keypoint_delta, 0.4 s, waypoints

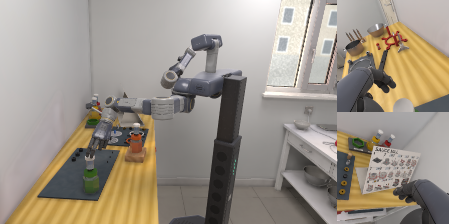R 56 337 1856, 0 100 0, -86 0 52, 96, tips 15 -12 123, 21 106 124, 4 106 125, -13 107 122, -28 104 102. L -312 531 1047, -30 95 -7, -6 6 100, 74, tips 15 -2 124, 24 -91 125, 6 -91 125, -10 -40 66, -22 -39 59. Base. Camera 739, 2 30 95, 100 -6 0

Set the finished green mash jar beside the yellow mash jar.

R500500500t500500500 L525521515441479467481482483t500500500i500500500m500500500r500500500l500500500 B500500500
